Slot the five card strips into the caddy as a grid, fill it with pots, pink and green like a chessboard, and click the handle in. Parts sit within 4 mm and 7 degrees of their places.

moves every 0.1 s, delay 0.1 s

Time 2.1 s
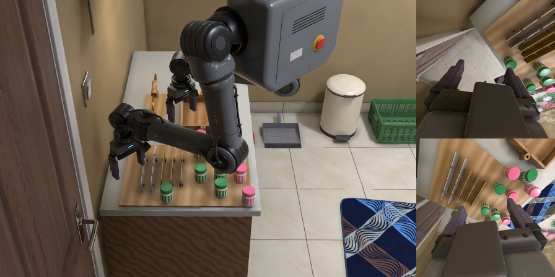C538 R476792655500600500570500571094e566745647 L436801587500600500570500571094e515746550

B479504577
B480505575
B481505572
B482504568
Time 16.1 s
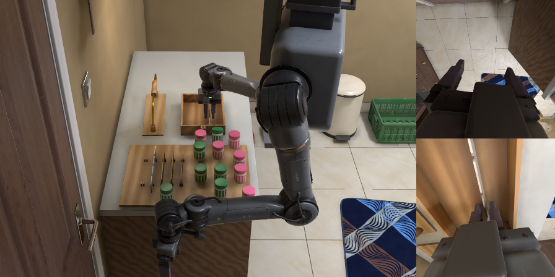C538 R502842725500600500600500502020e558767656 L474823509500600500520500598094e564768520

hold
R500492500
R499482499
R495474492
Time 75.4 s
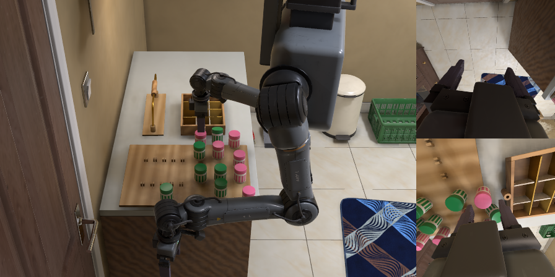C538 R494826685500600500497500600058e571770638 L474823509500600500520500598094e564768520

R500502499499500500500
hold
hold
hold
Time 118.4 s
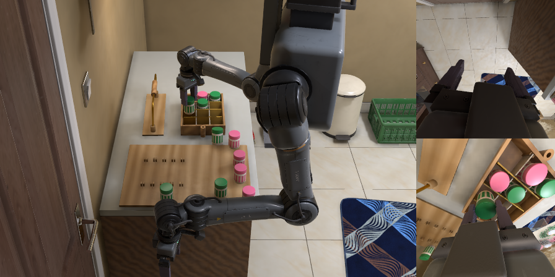C538 R480825726500600500569500573045e546763664 L474823509500600500520500598094e564768520

R500526500
R500519500
R500512500
R500506499
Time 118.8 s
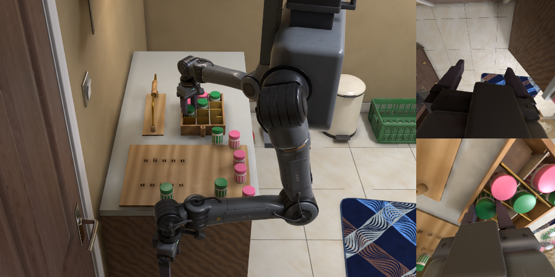C538 R480835726500600500569500573045e545762665 L474823509500600500520500598094e564768520

R500501500
hold
hold
R500501499500499500511
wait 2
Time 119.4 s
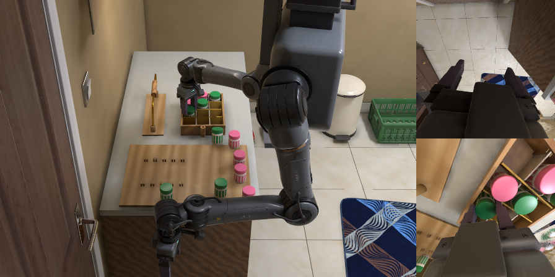C538 R480836726500600500568500573045e545762665 L474823509500600500520500598094e564768520

hold
hold
R500500500
hold
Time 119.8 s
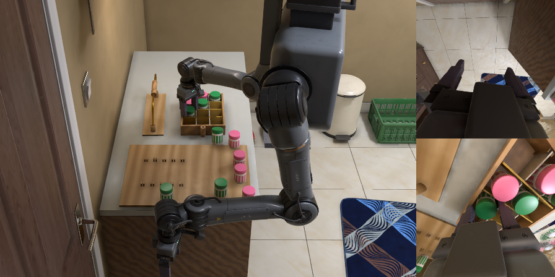C538 R480836726500600500568500573056e545762665 L474823509500600500520500598094e564768520

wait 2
R500491500
R501482499500500500503
R503474492
R505470481
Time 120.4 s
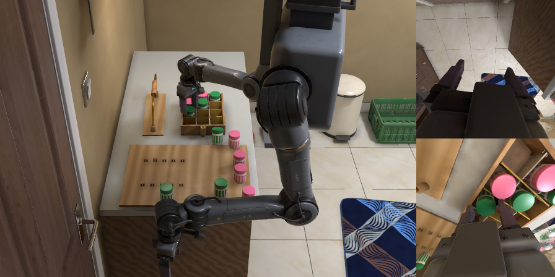C538 R481832726500600500568500573056e546762664 L474823509500600500520500598094e564768520

R509477468
R512487457
R514495451
R514499450
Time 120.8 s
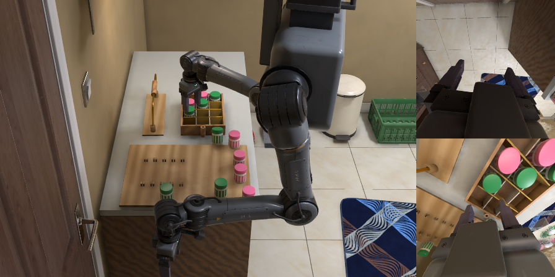C538 R484822713500600500568500573059e554767654 L474823509500600500520500598094e564768520

R514500451
R514500451
R514501451
R514501451
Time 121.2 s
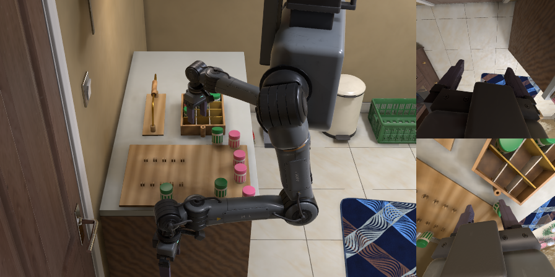C538 R490821691500600501568500573059e567770642 L474823509500600500520500598094e564768520

R514500452
R513500452
R513500452
R514500451
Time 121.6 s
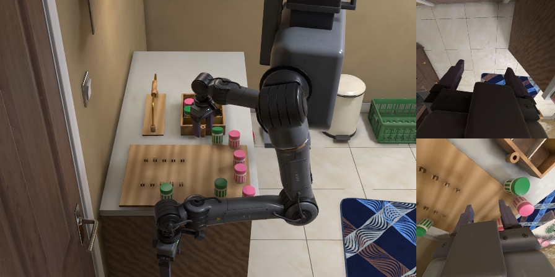C538 R497822669500600501568500573059e581769637 L474823509500600500520500598094e564768520

R514501451
R514501452
R513500452
R513500452
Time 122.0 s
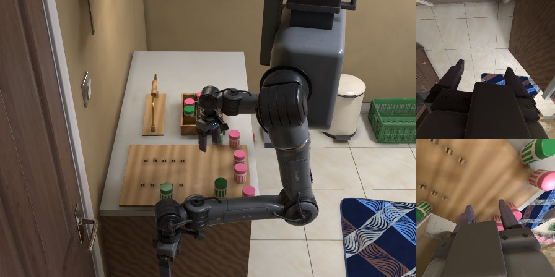C538 R503822647500600501568499573059e593767639 L474823509500600500520500598094e564768520

R513500452
R513500452
R513504453
R512508456
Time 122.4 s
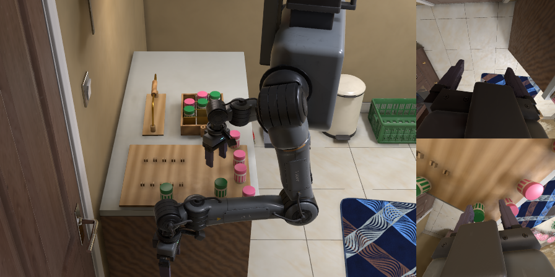C538 R509822626500600501568499573059e596765649 L474823509500600500520500598094e564768520

R508511469
R504511483
R501508494
hold
